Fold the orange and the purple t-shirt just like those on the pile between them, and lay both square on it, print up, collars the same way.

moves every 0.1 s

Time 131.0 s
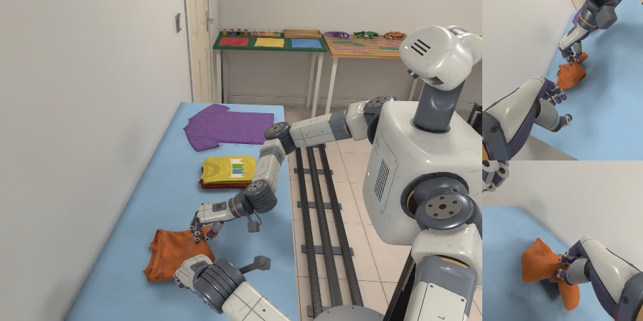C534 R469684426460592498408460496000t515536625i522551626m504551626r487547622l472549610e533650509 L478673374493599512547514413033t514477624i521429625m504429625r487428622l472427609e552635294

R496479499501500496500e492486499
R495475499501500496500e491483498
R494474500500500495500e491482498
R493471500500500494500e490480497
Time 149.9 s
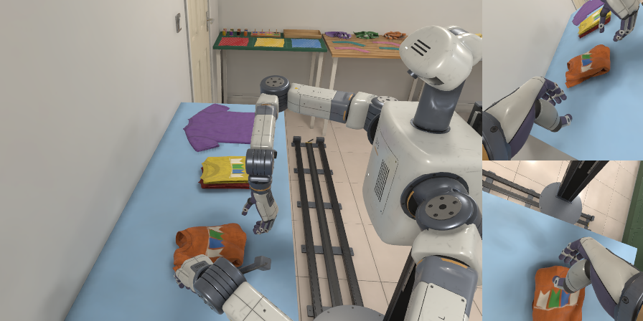C534 R508682445450583524576555465039t515520624i521574625m504574625r487574621l473576610e527612516 L478673374493599512547514413033t514477624i521429625m504429625r487428622l472427609e552635294

R497492508497515495500
R497493509497515495500l500501500
R497494509497515495500
R496494510496515495500
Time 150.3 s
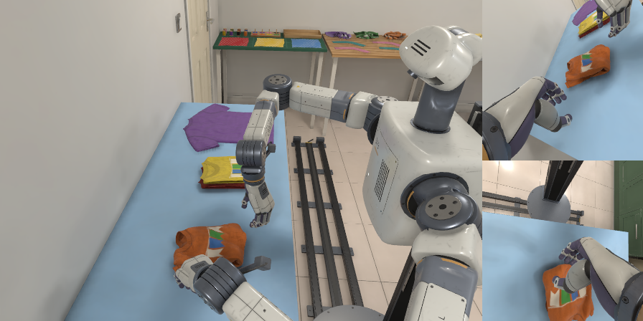C534 R507679449462588529570548446039t515520624i521574626m504574625r487575621l473576610e529612521 L478673374493599512547514413033t514477624i521429625m504429625r487428622l472427609e552635294

R496495510496516495500
R497495510496516496500e508500513
R497496509495516496500e509499514
R496497509495515496500
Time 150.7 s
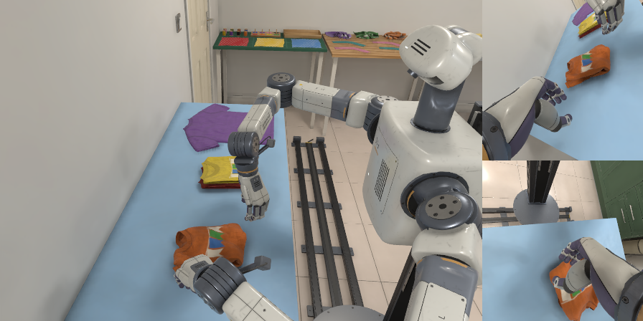C534 R506677453475592531558540429039t515520624i521574626m504574625r487575621l473576610e533612526 L478673374493599512547514413033t514477624i521429625m504429625r487428622l472427609e553635294

R496499510495515496500
R497499510494515497500
R496499510494515497500
R496499510494515497500
